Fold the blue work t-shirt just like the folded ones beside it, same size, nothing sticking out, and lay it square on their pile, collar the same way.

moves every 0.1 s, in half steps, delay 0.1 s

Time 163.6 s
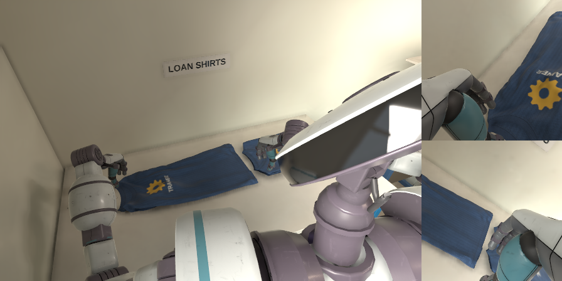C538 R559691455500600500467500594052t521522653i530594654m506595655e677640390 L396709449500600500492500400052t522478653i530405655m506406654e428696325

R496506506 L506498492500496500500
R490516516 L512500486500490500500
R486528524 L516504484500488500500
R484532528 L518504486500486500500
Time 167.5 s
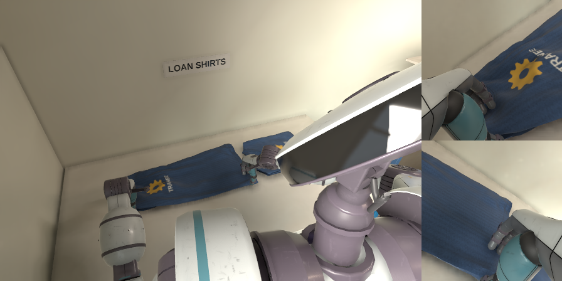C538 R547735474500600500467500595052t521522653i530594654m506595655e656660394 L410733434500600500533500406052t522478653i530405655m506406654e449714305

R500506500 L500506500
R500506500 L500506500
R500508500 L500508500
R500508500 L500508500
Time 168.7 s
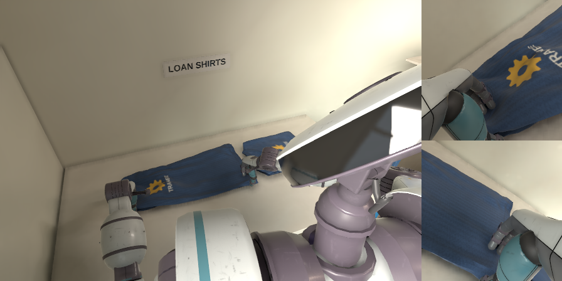C538 R547737474500600501467499595052t521522653i530594655m506594654e656662394 L410736433500600500533500406052t522478653i530406654m506407654e450714304

Lm500498501
Li500501501
Rt500501500i500499500 Lt500498500i500502501m500501501
Rt501509499i500493499m500497499 Lt500494499i500502500m500502500
Rt501517498i500488498m500494499 Lt501482497i500510498m500506499
R500506500t502522496i500485497m500492498 Lt502474494i500516497m500509498
Rt502524494i500483496m500491498 L500506500t502473493i500518496m500510498
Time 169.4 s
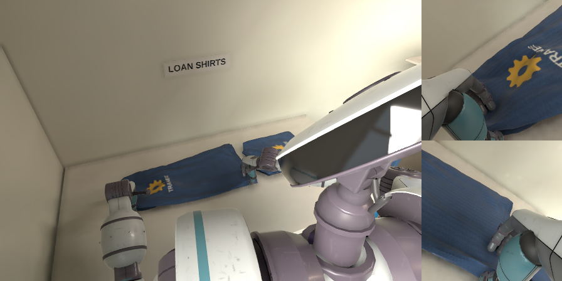C538 R547737474499600501467499595035t522533652i530587654m506590653e656662394 L410736433500600500533500406036t522467652i529411654m506410654e450714304

Rt501513497i500489498m500493499 Lt501485496i500511498m500508499
R500504500t499502500i500496500m500496501 L500504500t499498500i500504500
R500504500t499494502i500500501 L500504500t499505503i500499501m500502501
R500506500t498493502i500501501 L500506500t499507503i500498501
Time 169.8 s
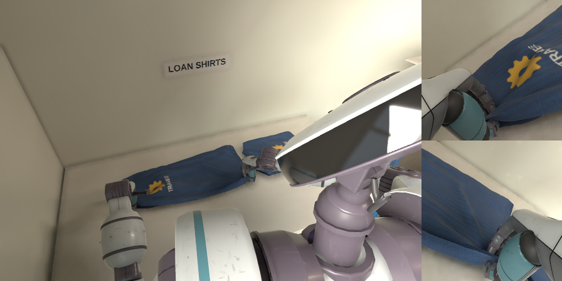C538 R547737474500600501467499595012t523546649i530576652m506582653e656662394 L410737433500600500533500406010t523451648i529423652m506419652e450714304

Rt499494502i500502501 Lt499507503i500497502
R500508500t499495502m500500501 Lt499506502i500497502m500501501
Rt499496501i500503501 L500508500t499505502i500496502
Rt500496501m500501501 Lm500500501
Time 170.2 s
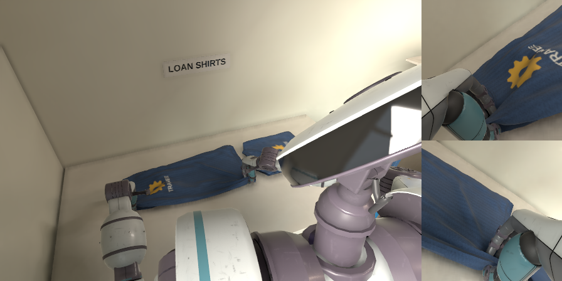C538 R547737474500600501467499595020t522539652i530576653m506582653e655662394 L410736433500600500533500406017t522459652i529423653m506420653e450714304

R502510500t500495501i500506502m500502501 Lt500506501i500494501m500497501
Rt500494501i500508502m500504501 Lt500508501i500492501m500495501
R500508500t500494501i500509502 Lt500509501m500494501
Ri500509501m500504501 L500508502t499508501i501493502
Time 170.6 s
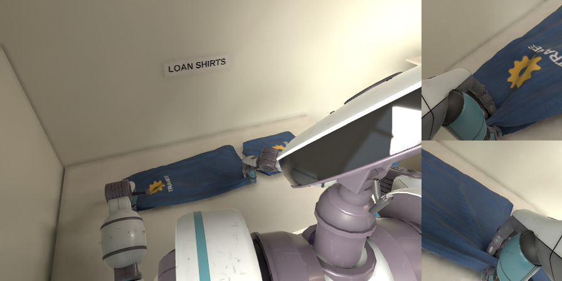C538 R547737474500600501467499595027t522533653i530579653m506583654e656662394 L410736433500600500533500406026t522465653i529419653m506418653e450714304

Ri500509501m500504501 Lt499507500i501494501m500495501
Rt500499500i501509501 Li501494501
Ri501508502 L500508502t500503500i500494501m500496501
R500508502t500502500i500504501 Lt500499500i500497501m500498501
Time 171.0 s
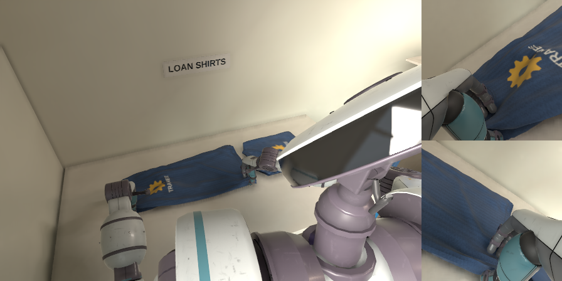C538 R547737474500600501467499595035t522530653i530585654m506586654e656662394 L410736433500600500533500406037t521472653i530415654m506414654e450714304

Rt500509499i500497500m500498500 Lt501488498i500505499m500502500
Rt501519496i500490498m500495499 Lt502475494i500514496m500507498
Rt502525492i500485496m500492497 L500508502t504465489i499522494m500511497
R502508500t503526491i500482495m500490497 Lt503470489i499519494m500511497
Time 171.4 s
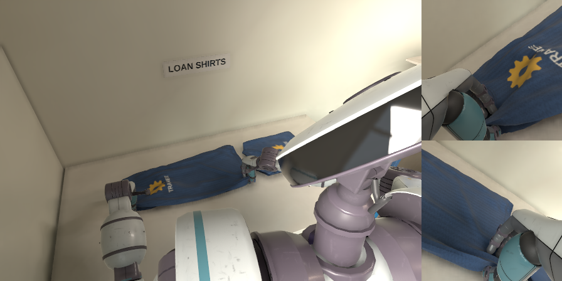C538 R546737474500600501467499595019t522543651i530580653m506583653e656662394 L410737433500600500533500406015t522456650i530423652m506418652e450714304

Rt502515495i500489497 Lt502482493
Rt501507498i499493498m500497500 Lt502487495i500510497m500505499
R500506500t500503500i499495500m500499501 L500506500t501492498i500507499m500502501
R500508500t499499501i500498500m500500501 Lt500498500i500504500m500501501
